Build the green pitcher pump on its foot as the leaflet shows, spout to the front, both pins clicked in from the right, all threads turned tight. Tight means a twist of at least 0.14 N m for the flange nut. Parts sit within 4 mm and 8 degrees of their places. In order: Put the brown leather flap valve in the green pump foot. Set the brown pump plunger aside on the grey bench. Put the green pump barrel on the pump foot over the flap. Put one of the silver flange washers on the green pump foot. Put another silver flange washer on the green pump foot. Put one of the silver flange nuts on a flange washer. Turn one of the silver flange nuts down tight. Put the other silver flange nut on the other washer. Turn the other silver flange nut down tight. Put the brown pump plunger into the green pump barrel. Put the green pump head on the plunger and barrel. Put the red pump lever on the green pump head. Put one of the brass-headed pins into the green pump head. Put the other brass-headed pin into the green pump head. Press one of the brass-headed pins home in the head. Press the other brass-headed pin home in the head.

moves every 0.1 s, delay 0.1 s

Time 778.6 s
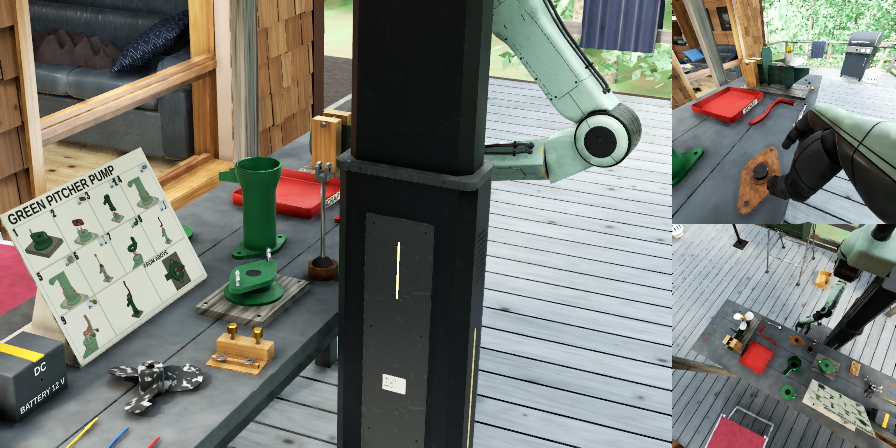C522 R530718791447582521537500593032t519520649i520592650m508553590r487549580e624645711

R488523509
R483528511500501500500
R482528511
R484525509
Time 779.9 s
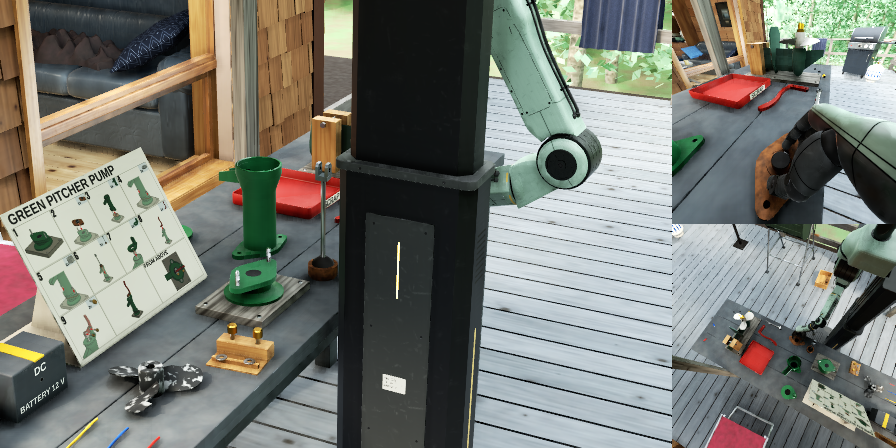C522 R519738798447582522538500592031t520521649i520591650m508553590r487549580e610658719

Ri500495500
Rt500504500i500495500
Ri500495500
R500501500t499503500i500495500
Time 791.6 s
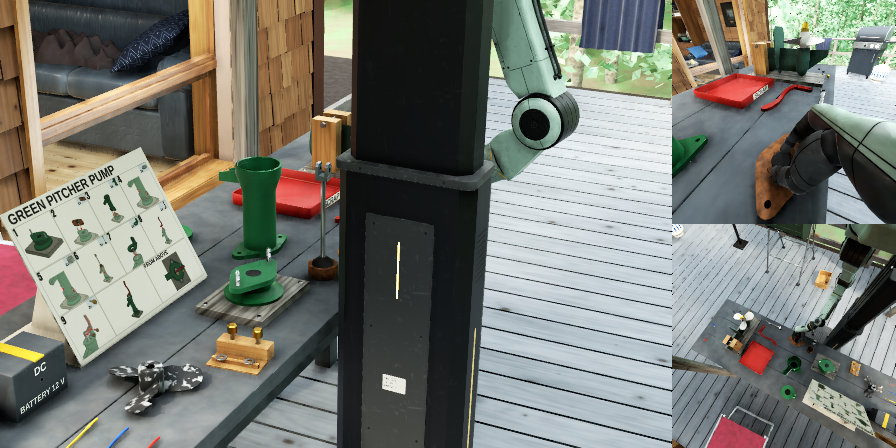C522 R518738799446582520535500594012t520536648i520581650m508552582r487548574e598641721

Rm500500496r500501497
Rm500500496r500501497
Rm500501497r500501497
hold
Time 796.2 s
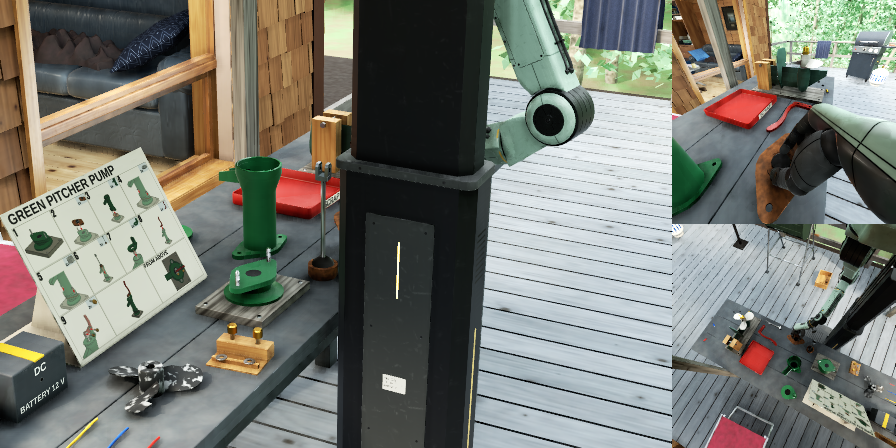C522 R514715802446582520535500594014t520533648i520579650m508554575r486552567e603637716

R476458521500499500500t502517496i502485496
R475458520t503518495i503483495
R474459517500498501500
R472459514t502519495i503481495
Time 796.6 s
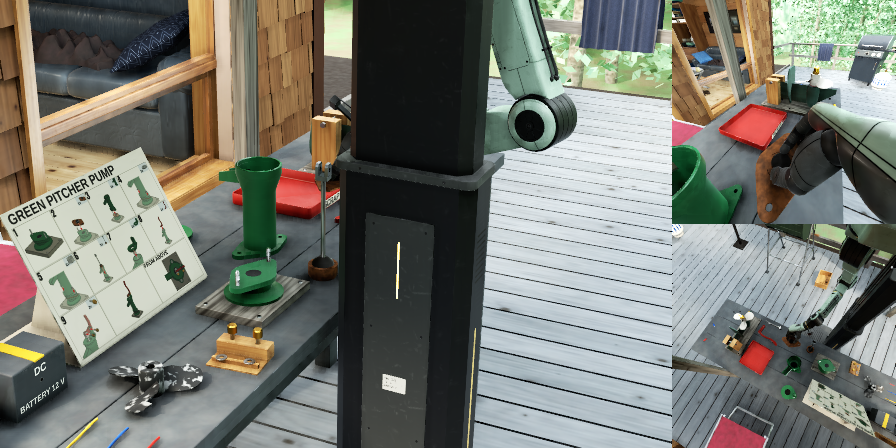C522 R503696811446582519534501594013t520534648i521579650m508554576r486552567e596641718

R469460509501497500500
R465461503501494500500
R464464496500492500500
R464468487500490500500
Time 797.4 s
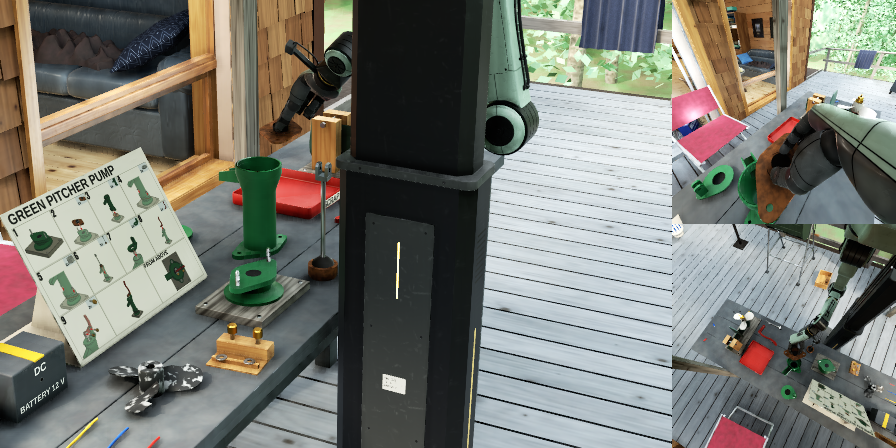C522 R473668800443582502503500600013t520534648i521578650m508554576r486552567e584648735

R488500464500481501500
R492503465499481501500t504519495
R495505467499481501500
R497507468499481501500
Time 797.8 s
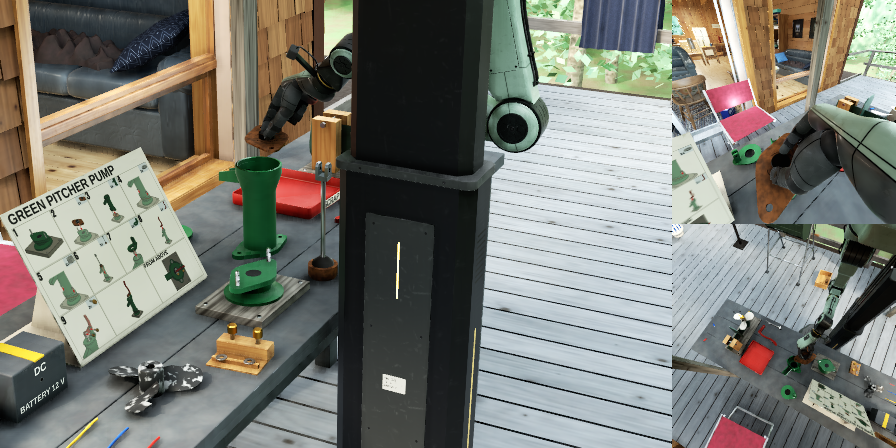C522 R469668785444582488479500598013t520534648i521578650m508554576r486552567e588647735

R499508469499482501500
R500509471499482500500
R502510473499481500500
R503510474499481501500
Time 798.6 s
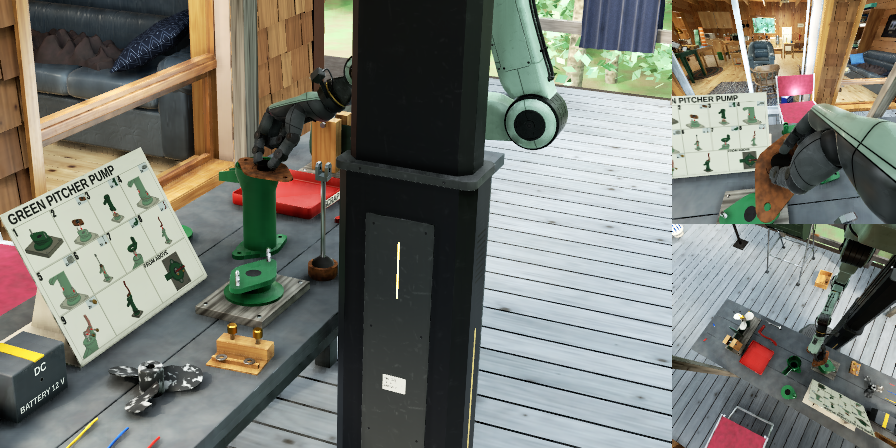C522 R470676760459582460430500571013t521534649i521578650m508554576r486552567e595644730

R504510481499482501500
R504510482499482501500
R504510483499482500500
R504510484499482500500
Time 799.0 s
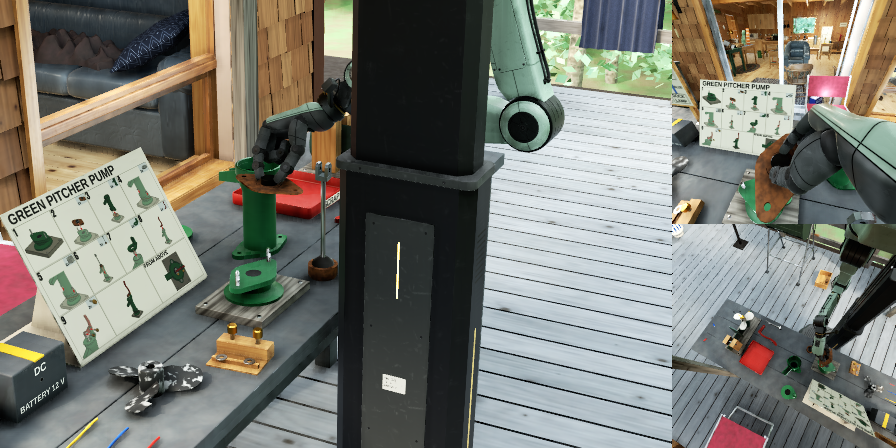C522 R472680751472582450413500549013t521534649i521578650m508554576r486552567e593644728

R504510485499482500500
R504510487499482500500
R503510488499482500500
R502509488500482500500
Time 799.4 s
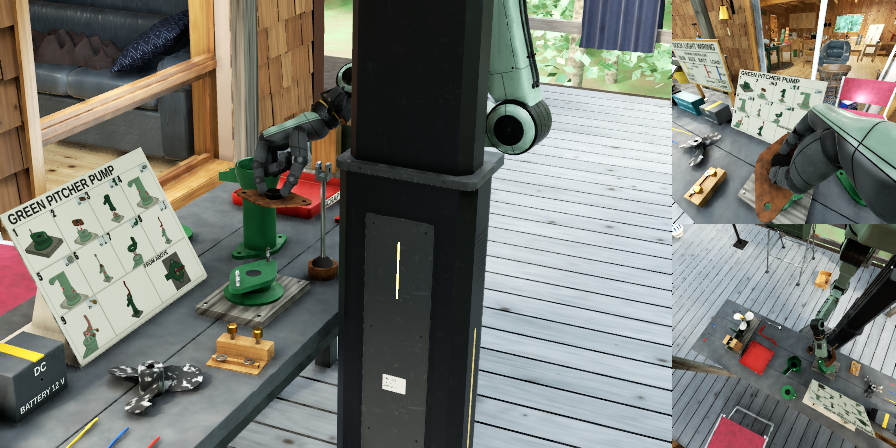C522 R475684744487582444403500523013t521534649i521578650m508554576r486552567e588646729

R502508489500482500500
R502509490499482499500
R501509491499482499500
R500508492500482500500
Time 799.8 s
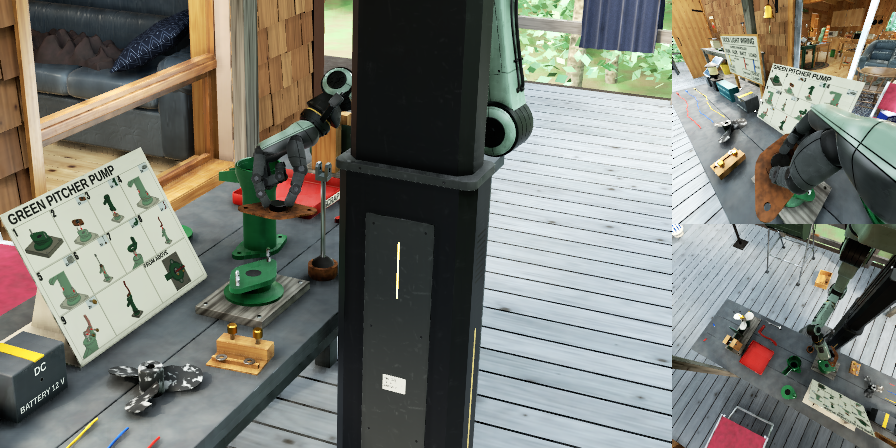C522 R476689739503582442400500495013t521534649i521578650m508554576r486552567e580648734

R499507492500482500500
R498507493499482500500
R497507494499482500500
R497507495500482500500
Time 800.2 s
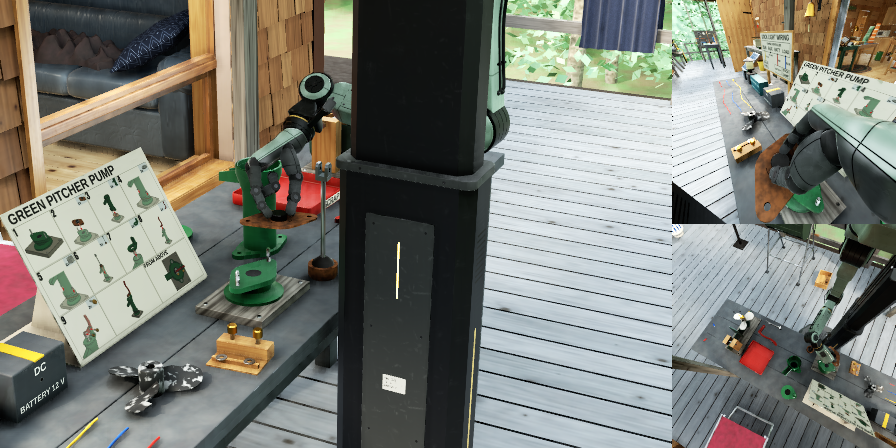C522 R477692735519581445406500467013t521534649i521578650m508554576r486552567e570650740

R496507496500482500500
R494507497500483500500
R493506498500483500500
R492506499500482500500
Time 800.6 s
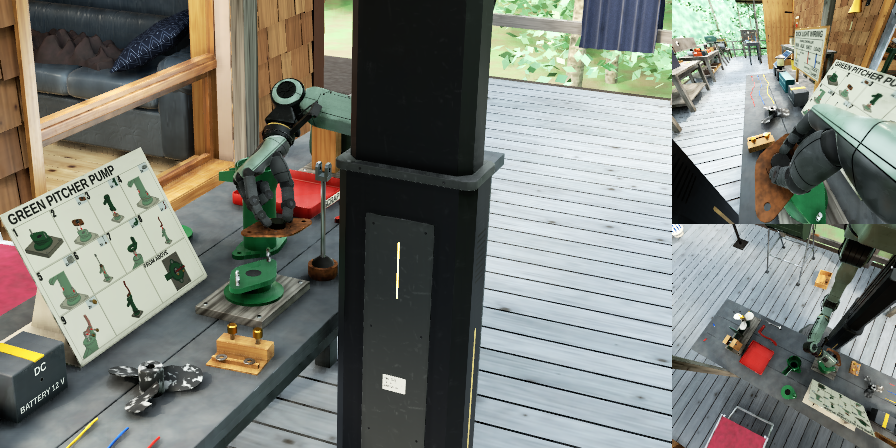C522 R475696734533581452418500442013t521534649i521578650m508554576r486552567e559651746

R489507501500482500500
R486508504500482500500t501519494i502482494
R484509506500482500500
R482510508500482500500
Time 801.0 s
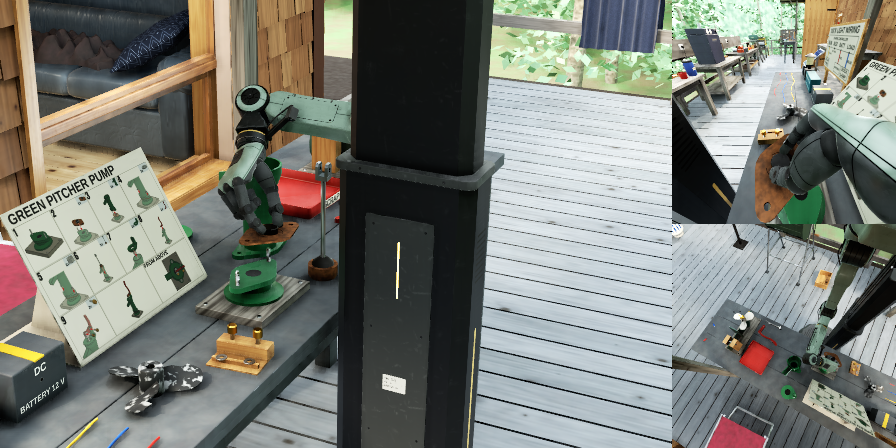C522 R470700735547581465441499419013t521534649i520578650m508554576r486552567e538648753

R482512509501485500500
R484515508501488500500
R489518506500492501500
R495519503500497501500
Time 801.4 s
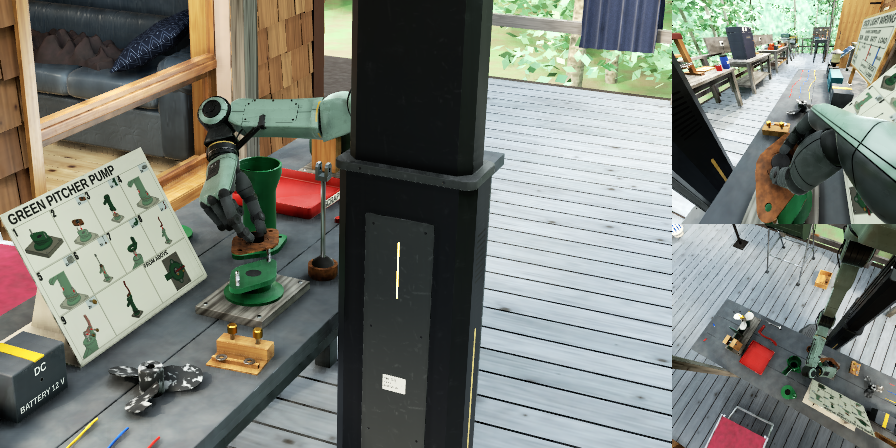C522 R463706739553581474457500410013t520534648i520578650m508554576r486552567e524643757

R500514501
R501506500
hold
hold
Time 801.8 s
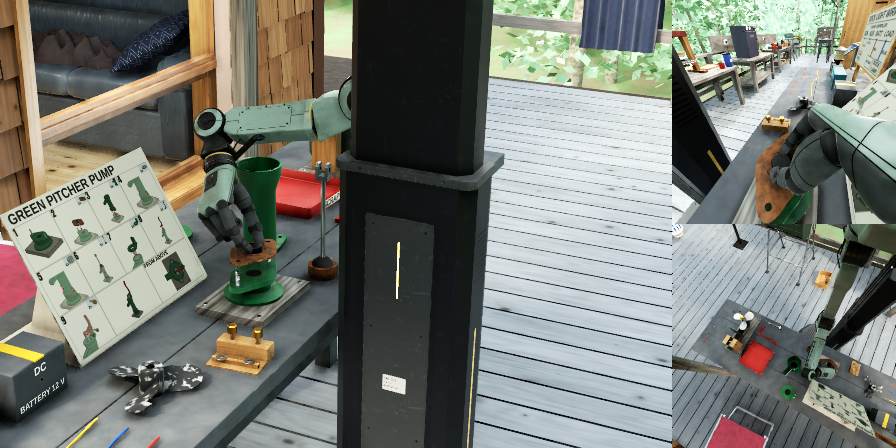C522 R463711739553581475458500409013t520534648i520578650m508554576r486552567e520642758

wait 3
R500499500
hold
hold
R499503501502501499500
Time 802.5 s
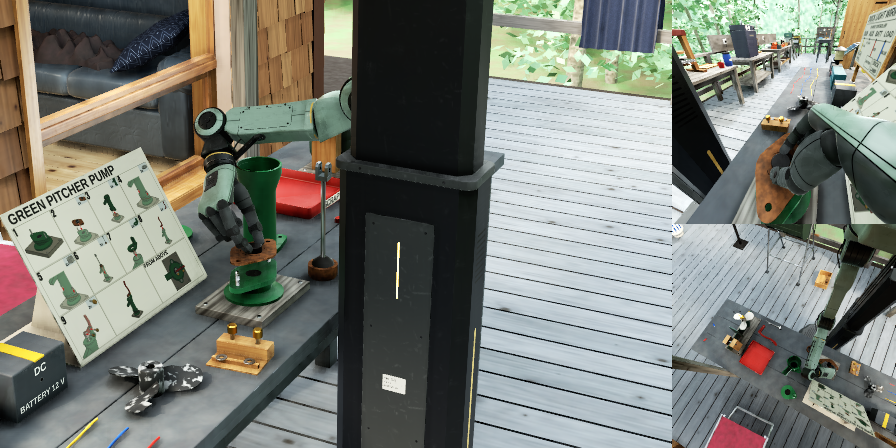C522 R463711739553581475458500409013t520534648i520578650m508554576r486552567e520642758

R498506502504502498500
R498506501504502498500
R499504501503502499500
R500502501502501499500
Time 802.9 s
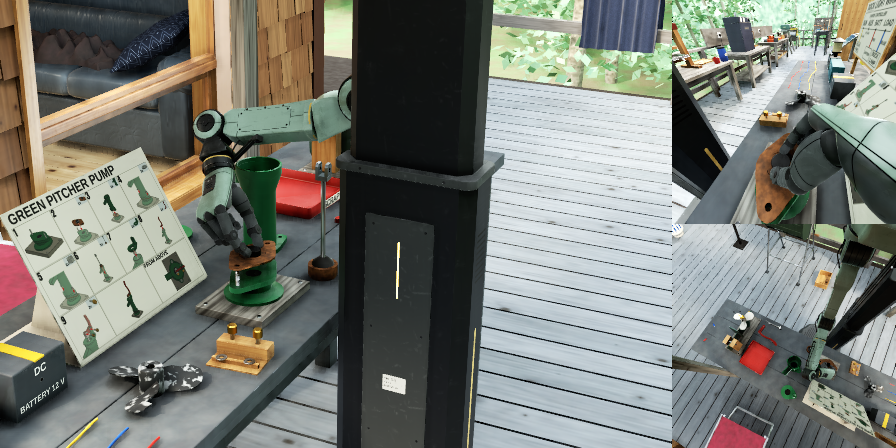C522 R462713740554581478455505411013t520534648i520578650m508554576r486552567e519641758

Rt503520494i503483495
R500500500
hold
hold
hold
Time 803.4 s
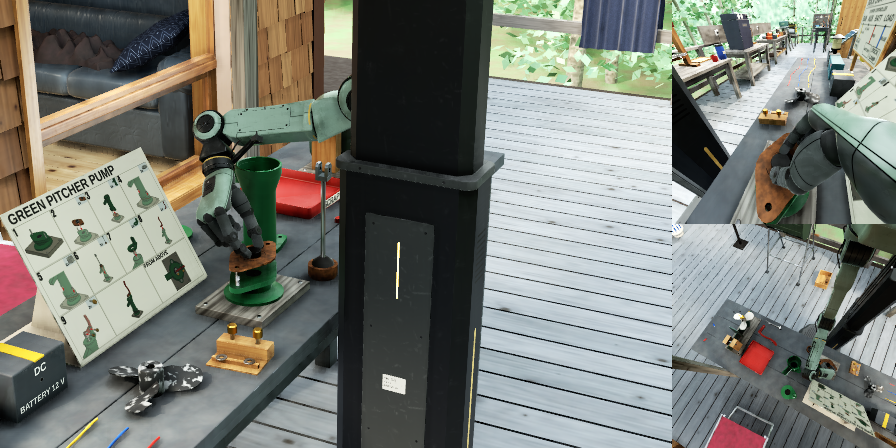C522 R462714740554581478455507411013t521534648i521578650m508554576r486552567e519641758

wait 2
R501505499500501501500
R501510499
R501513499
R500515500t499506498i501490497
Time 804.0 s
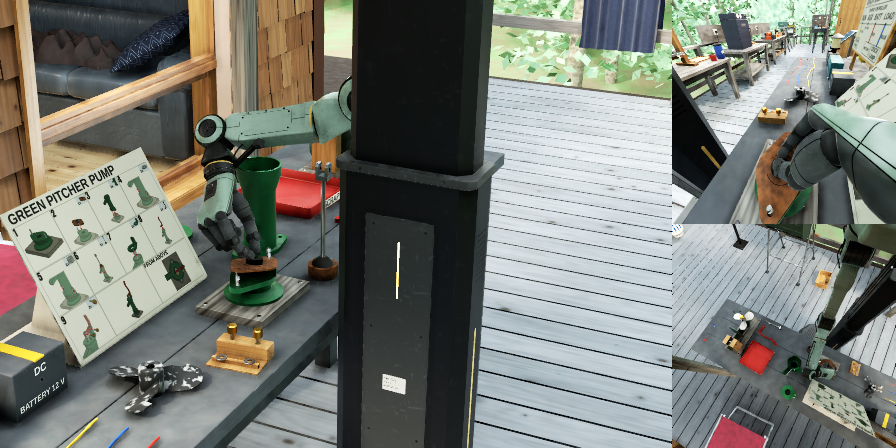C522 R462716740554581478454506411000t523550644i523568647m508554576r486552567e519642758

R501516501501500500500
R502518501t496502500
R503519501
hold
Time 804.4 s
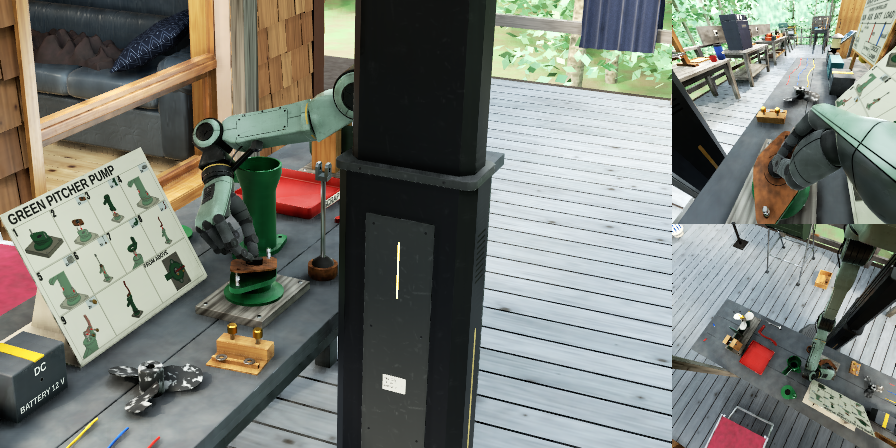C522 R461717739554581477455505411000t527551643i523566647m508554576r486552567e516639759

hold
R497501501500500500500
hold
hold
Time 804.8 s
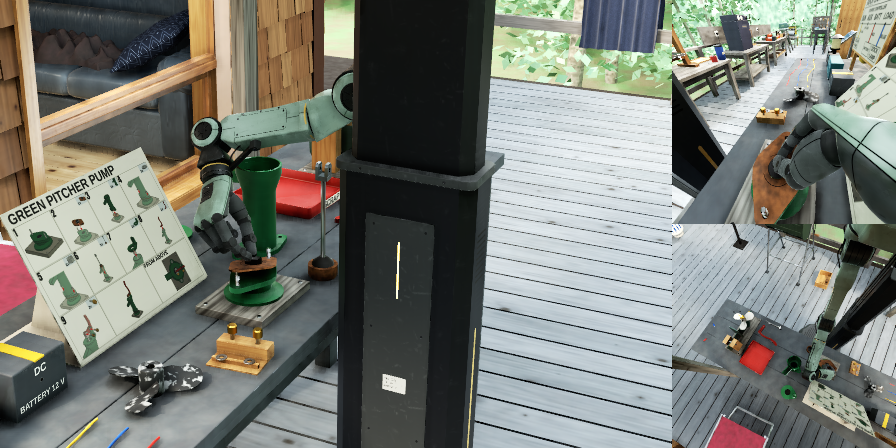C522 R460717739554581477455505411000t524550644i522565647m508554576r486552567e516640759

Ri501494498
hold
hold
hold
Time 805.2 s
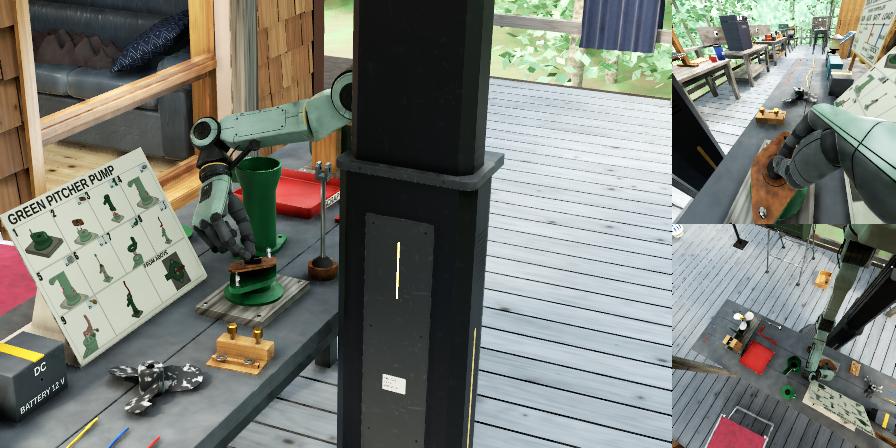C522 R460717740554581477455505411000t524551644i522566647m508554576r486552567e516640759

R499500500
hold
Rt498506499i502491497
Rt498505499
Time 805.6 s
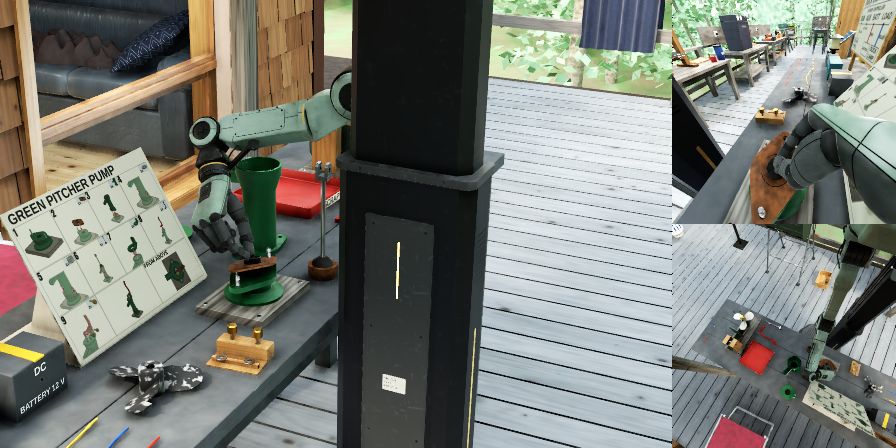C522 R460717739554581477455505411000t523550644i523565647m508554576r486552567e516640759

hold
R500500500t498506498i501491497
Rt498505498
hold
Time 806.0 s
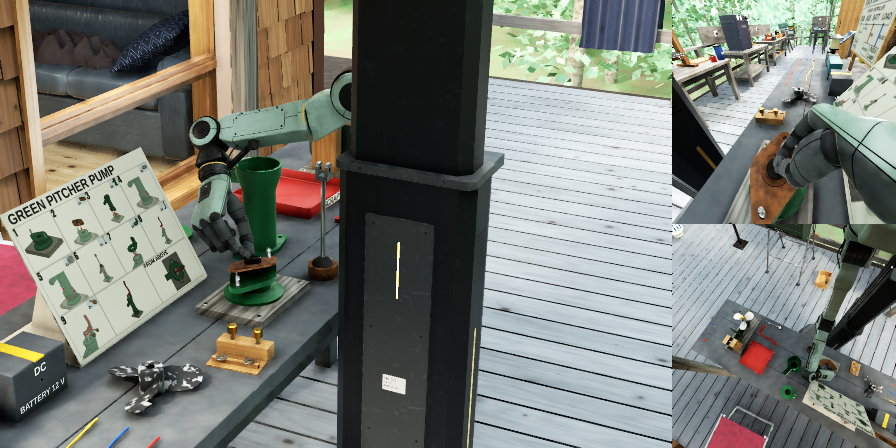C522 R460717740554581477455505411000t523550645i523565648m508554576r486552567e516640759

hold
Rt498503498i501494497
Rt497492501i499506501m500498504r500498504
Rt497476503i498522503m500498509r500499506
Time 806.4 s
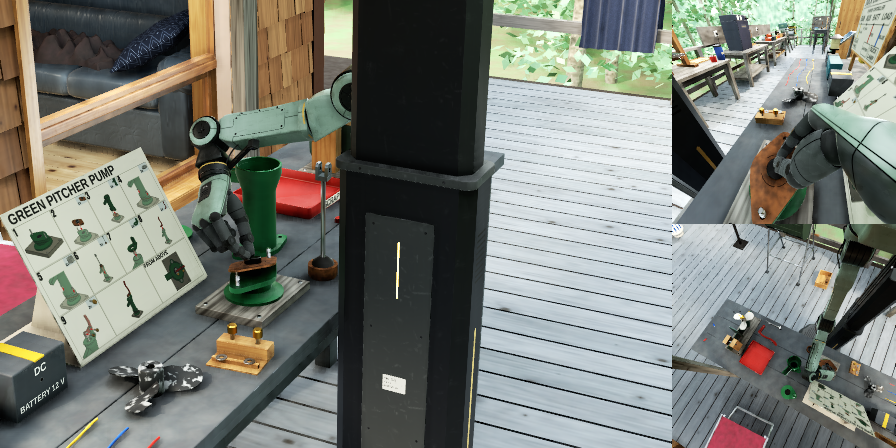C522 R460717739554581477455505411000t523550645i523565647m508554576r486552567e516640759

Rt497469503i497529503m500499508r500497509
Rt498475502i497523502m500500505r500499507
Rt499488501m500500503r500499506
Rt500497501i499506500m500500505r500499503
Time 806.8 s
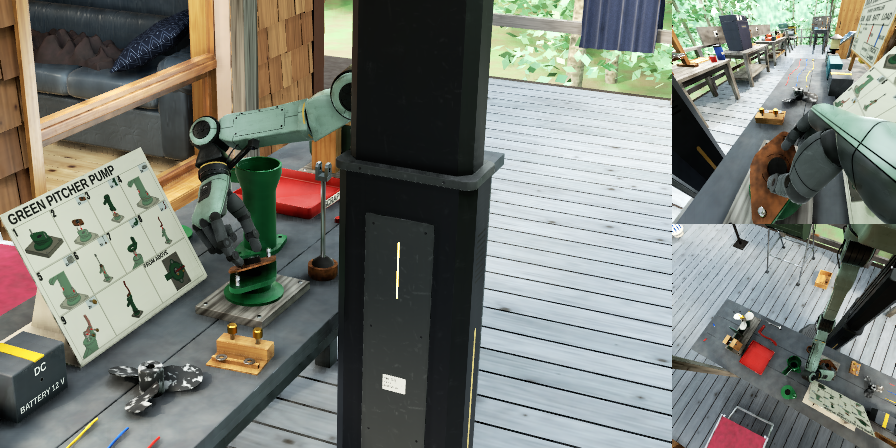C522 R460716740554581477455505411032t519520648i520590650m508553585r486549577e516640759

Rt500501500
hold
Rm500500501
Rt500501500i499503499
hold
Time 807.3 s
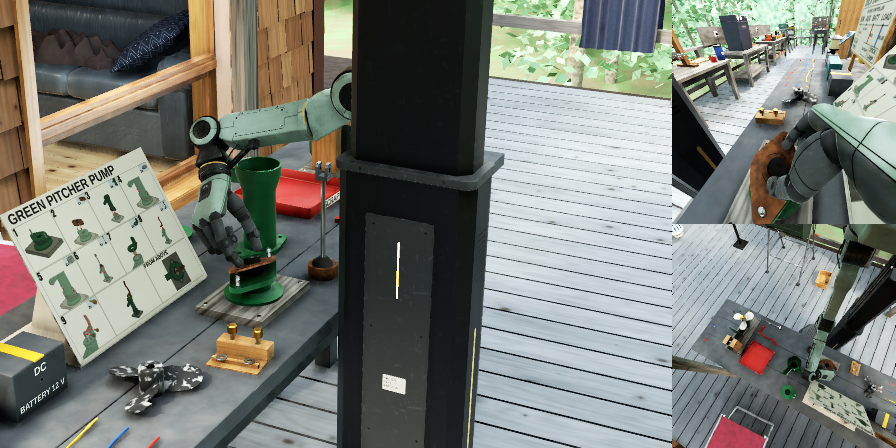C522 R460716740554581477455505411033t519519648i520591650m508552589r486548579e516640759

hold
Ri499501500
hold
R502503500500500501500
R508510502499500503500i500501501
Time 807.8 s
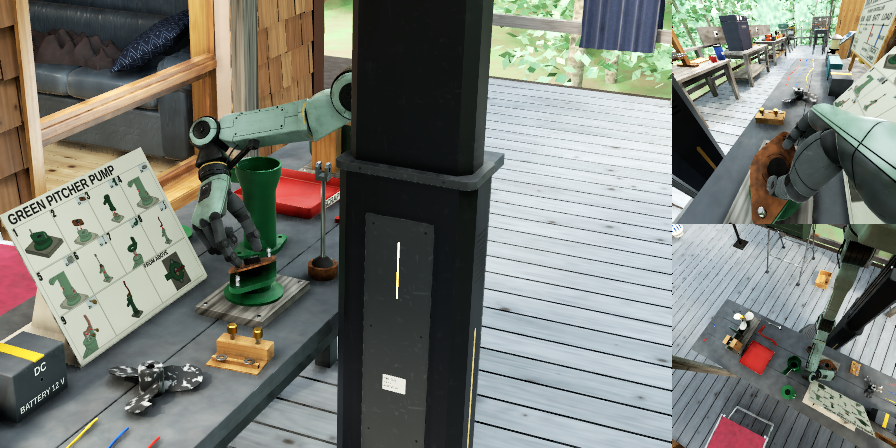C522 R460717740554581477455505411033t519520648i519592649m508552589r486548579e516640759

R511515504497500505500t500502501i500499501
R512515505495500506500t500502500i500498501
R512514505495499506500t500507500i500491500m500500498r500501498
R511514504495498505500t501513498i501482498m500500496r500500496
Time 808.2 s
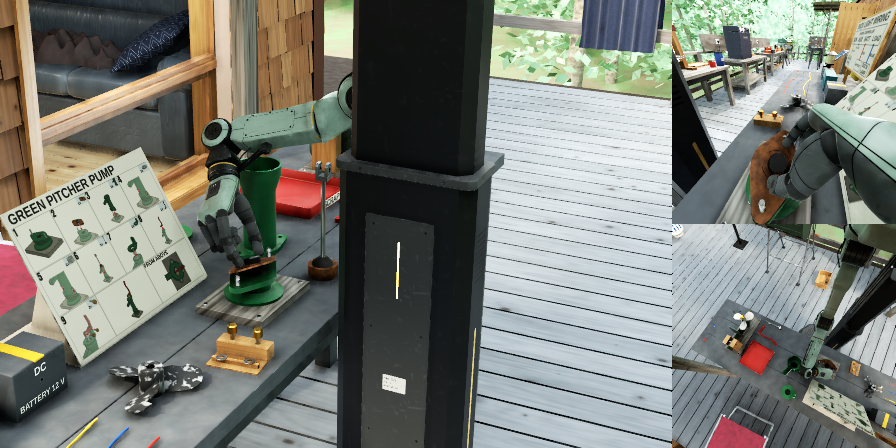C522 R461718741544584469454492412034t519522649i520598650m508552589r486548579e519641760

R510514503496498504500t501517497i502475497
R510515501499498502500t501513497m500500496r500500497
R510515498t499490502i499500501m500500503r500500503
R509514496t498485502i499504501m500500505r500500504
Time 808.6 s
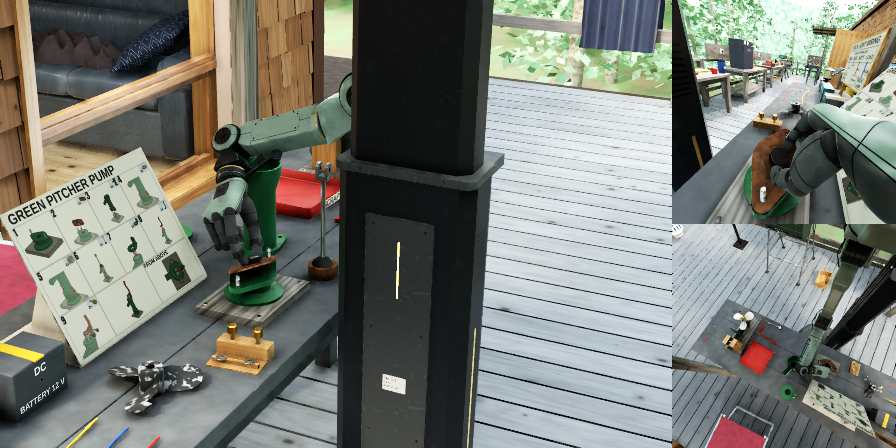C522 R462720743537585463456481412014t521536646i520586649m508552585r486548575e520641763

R509514496502499498500t498481503r500500504
Rt498479503i499505502
Rt497478503
Rt497476503i498506502
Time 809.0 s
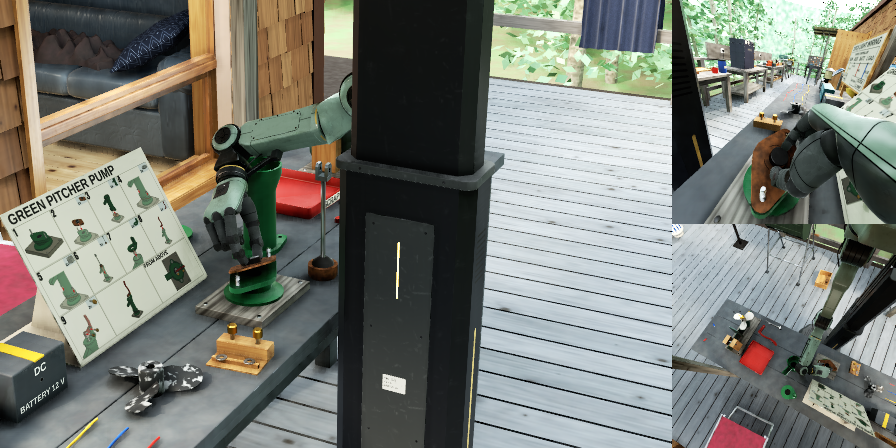C522 R462719743537585463457481412018t521532647i520587649m508552590r486548579e520641763

Rt496476502i498507501
Rt496476502i498507501
Rt496476501i498507501
Rt496476501i498508501
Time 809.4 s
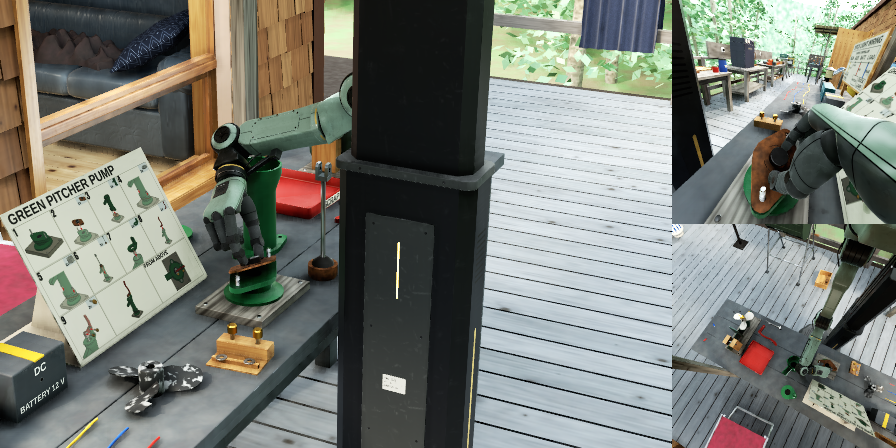C522 R462719743538585464457482412023t521527648i520587650m508552590r486548579e520641762

Rt496476501
Ri498508501
R508514496i498509501
R506510497t496481500
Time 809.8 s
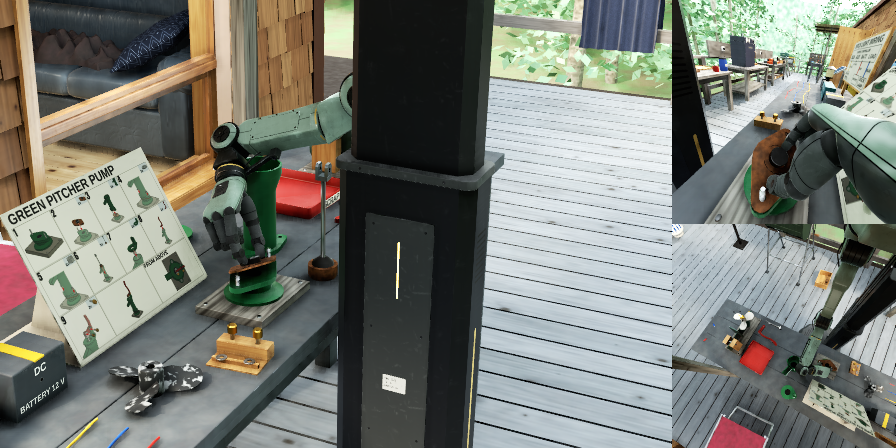C522 R462719743538586465457483411031t520520649i520588650m508552590r486548579e520641762

R504506498t496484499
R501501499t500499499i500499500m500500499
R500497499t503514498i501490498m500500497r500500498
R499495496t504527498i502483497m500499496r500500496
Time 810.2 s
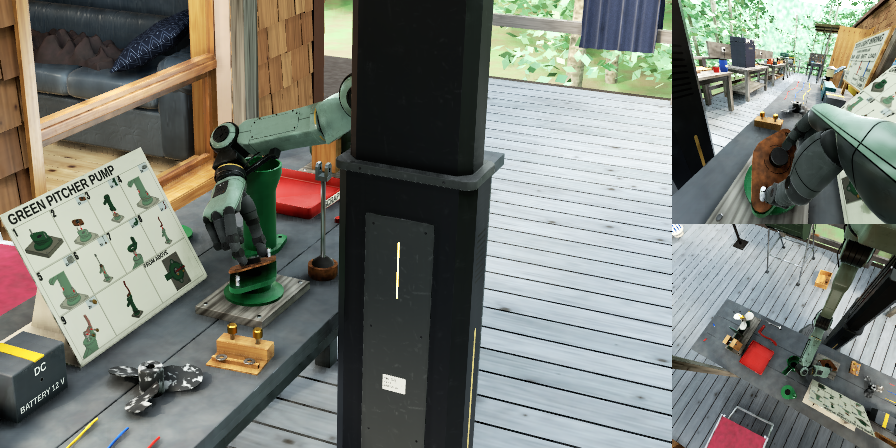C522 R462719743539585464457483411042t516509649i519589650m508552589r486548579e520641762

R500495495t504525497i503481496m500500496
R500498497t501499501i499509501m500500503r500500502
Ri498517502m500500503
R500501500i497520502m500500503
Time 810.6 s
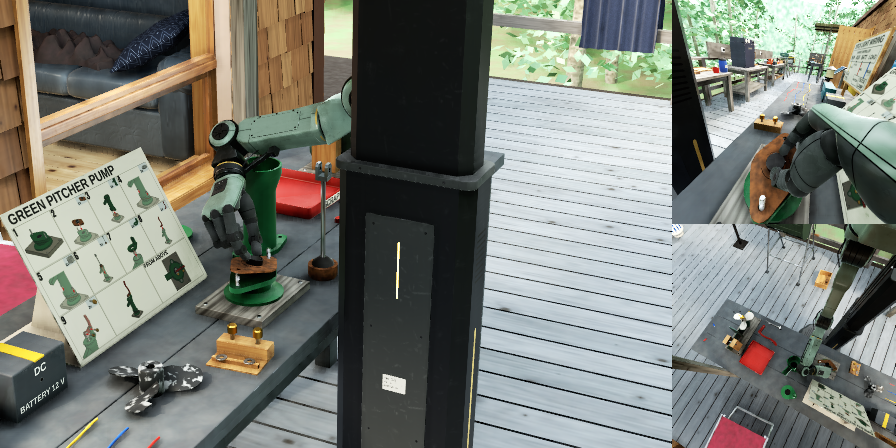C522 R462717742539585465457483411018t520529648i521581649m508552588r486548578e521642761

Ri499505500m500501501
Ri500498500
hold
hold
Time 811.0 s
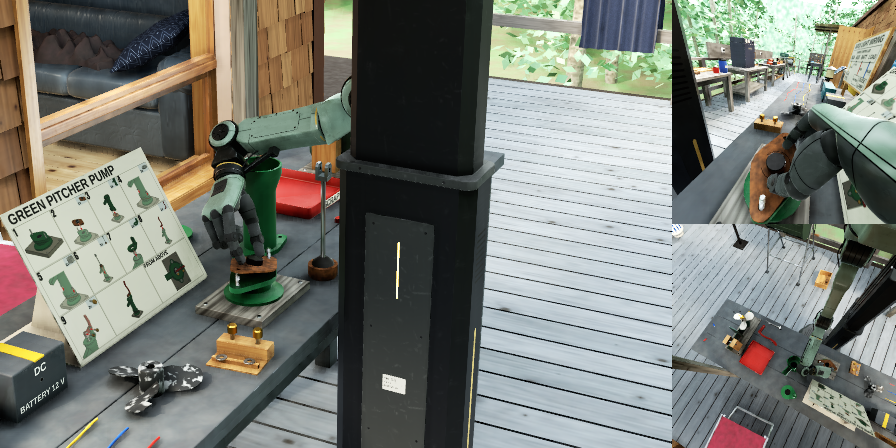C522 R462717742539585464457483411030t520522649i519592650m508553589r486548579e521642761

hold
Ri500499500
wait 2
R502499500501500503500
R504498500502501506500
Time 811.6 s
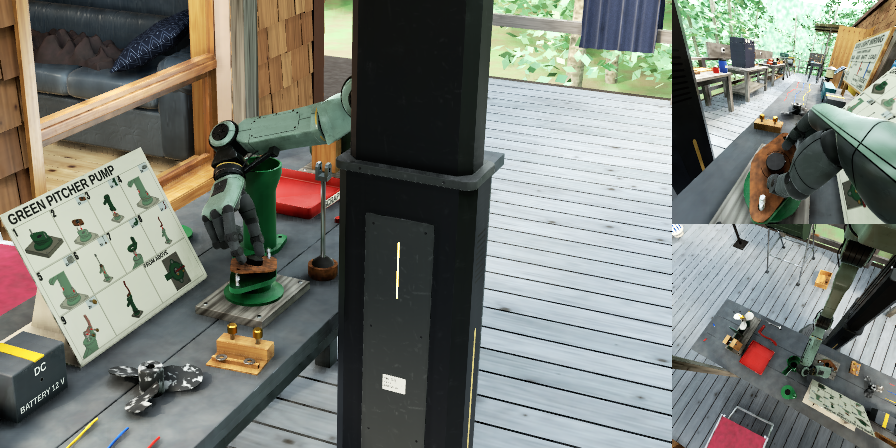C522 R462717742538585465457483411030t520522649i519590650m508553589r486548579e521642761

R506499499502501508500
R506500499503501510500
R505500499503501510500
R505500499502501509500
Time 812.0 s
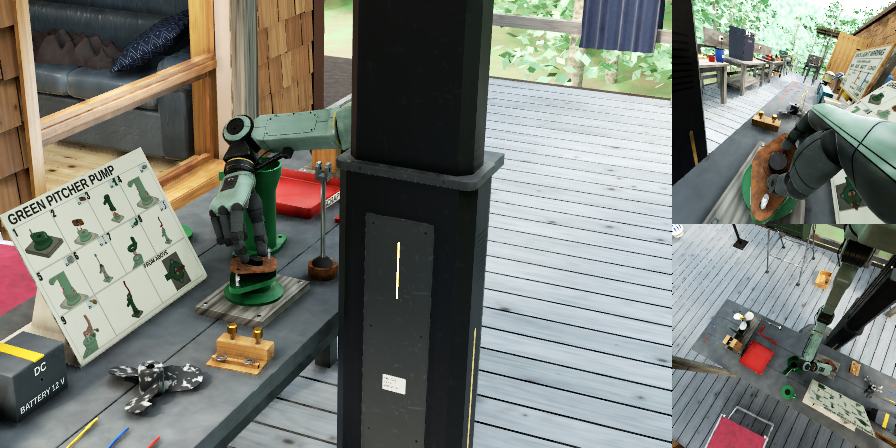C522 R463717742526591468458481411030t520522649i519590650m508553589r486548579e531646758

R503502499502501507500
R502504499501501504500
hold
hold
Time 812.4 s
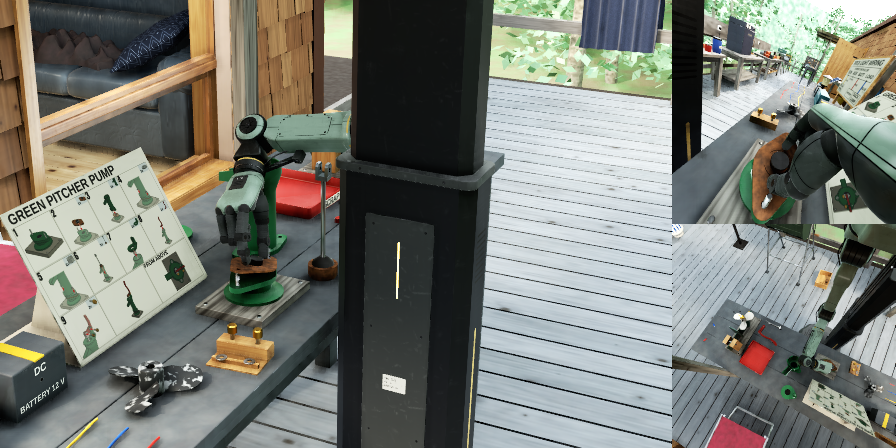C522 R464718741517594469459479412030t520522649i519590650m508553589r486548579e538648755

hold
Rt499504500i500496500
Rt500506500i501494500
hold
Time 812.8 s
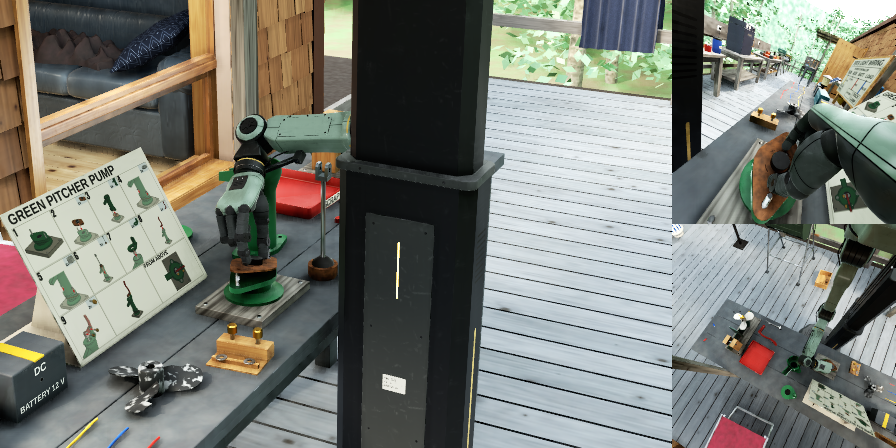C522 R464718741517594469458479412027t519524649i519588650m508553589r486548579e538648755

Rt500505500i500494500
Rt500505500i500494500
Rt499505500i500494500
Rt500505500i500499500
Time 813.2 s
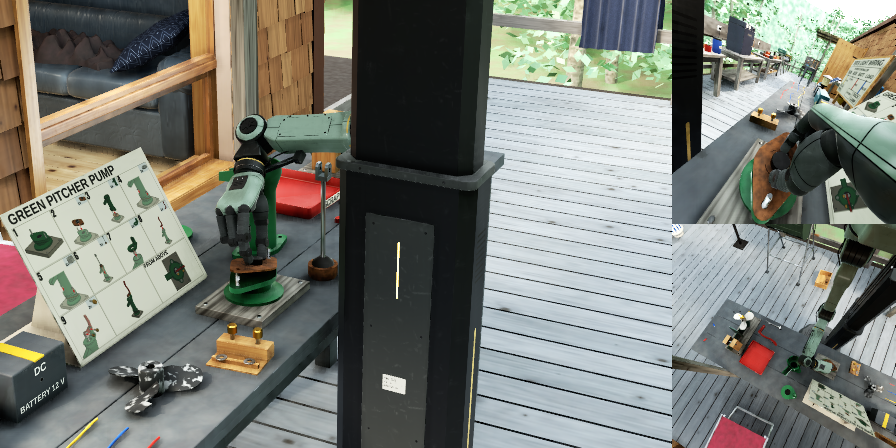C522 R464718741517594469458479412018t520530649i520582651m508553589r486548579e538648755

Rt500505500
Rt500501499i500497499
Rt501507498i502489498m500500499r500500499
Rt501514496i503482496m500499496r500500496
Rt502519495i504478494
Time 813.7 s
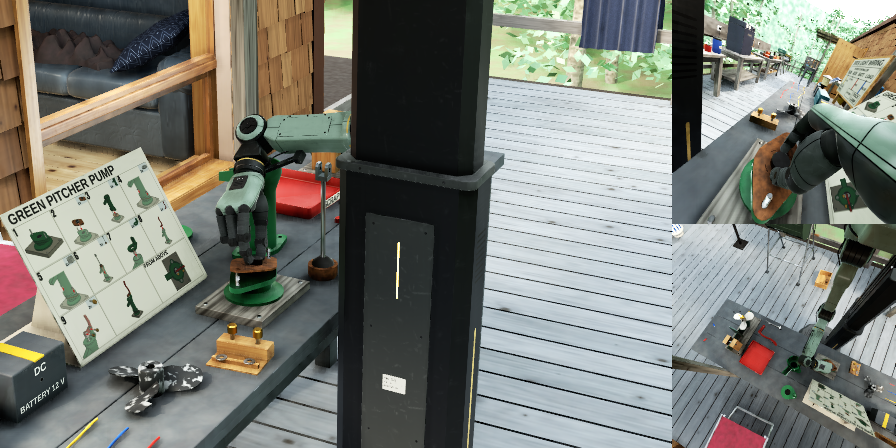C522 R464718741517594469458479412014t520533649i520582650m508553589r486548579e538648755

Ri503479494m500500496r500500496
Rm500500496r500500497
Rm500500496r500500497
Rm500500496r500501497
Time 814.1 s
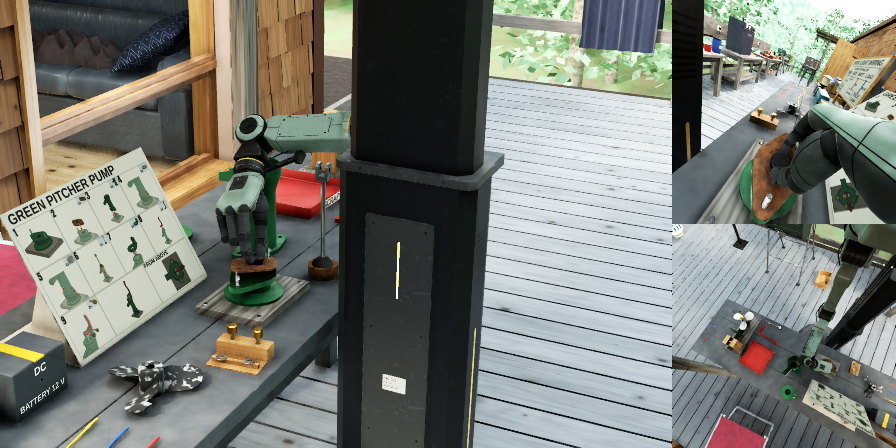C522 R464718741517594469458479412012t520534649i521579650m508552584r486549574e538648755

hold
Rm500500496r500501497
hold
Rm500501497r500501497
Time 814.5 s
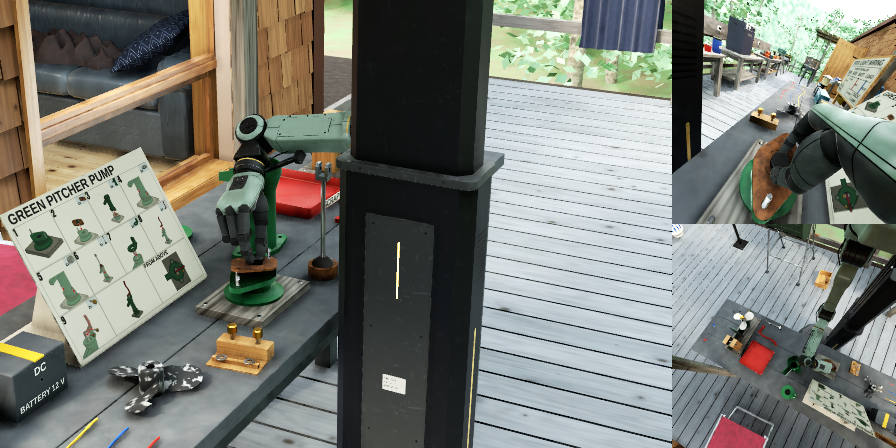C522 R464718741517594469458479412012t520534649i521579650m508552579r486550570e538648755

hold
hold
R499498499502500499500m500501499r500501499
R498496498503501498500
R498495498504501497500
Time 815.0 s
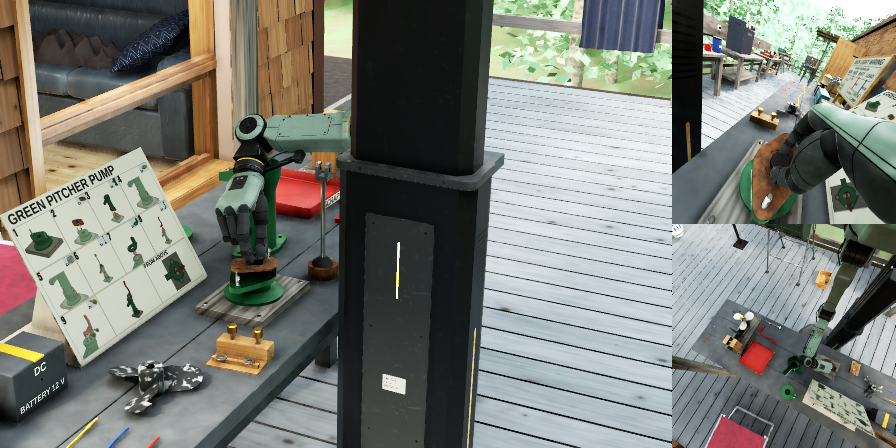C522 R464718741518594471458480411013t520534649i521579650m508554577r486551568e538648755

R499495498505500497500
R499496497505500498500
R499496498504500498500
R499496498504500498500
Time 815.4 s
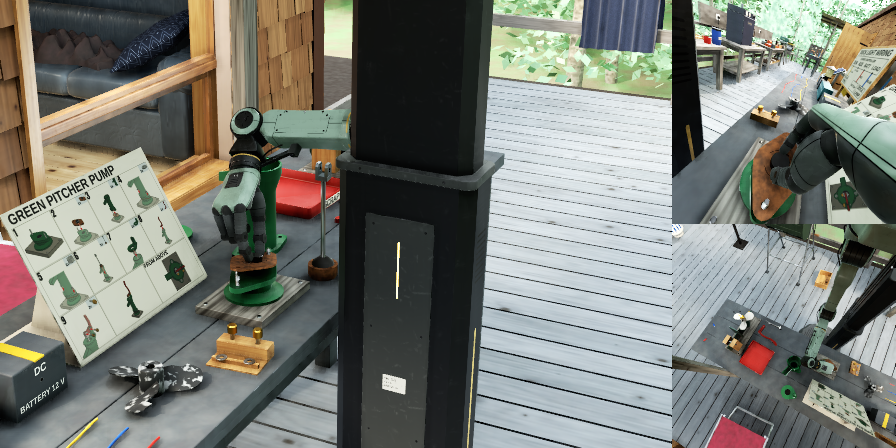C522 R464716741522595477457488411013t520534649i521579650m508554576r486551567e538648753

R499497498504500498500
hold
R500499500501500500500
R500499500
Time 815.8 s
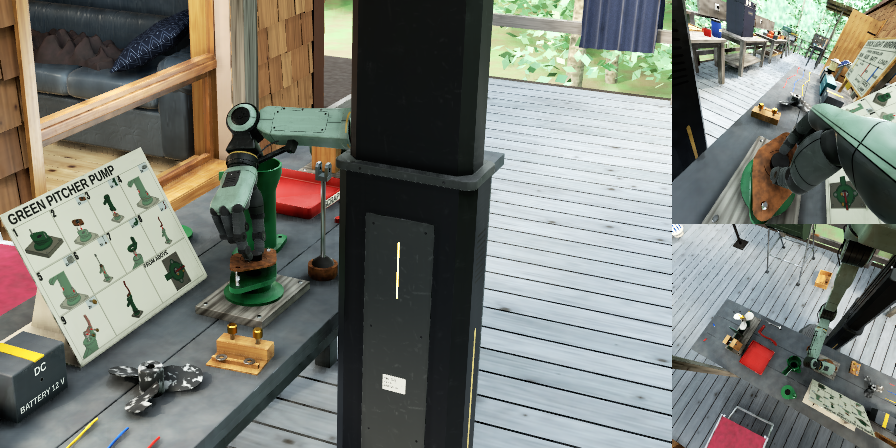C522 R463715740524595482457494410013t520534649i521578650m508554576r486551567e538648753

hold
hold
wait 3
R500500500501500499500
R499499499503501498500
